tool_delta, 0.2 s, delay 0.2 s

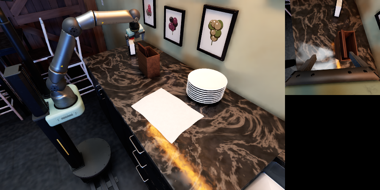R -86 458 1142, -7 88 47, 90 -14 40, 110. Base. Camera 801, -5 65 76, 100 7 0

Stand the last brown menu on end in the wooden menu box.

done
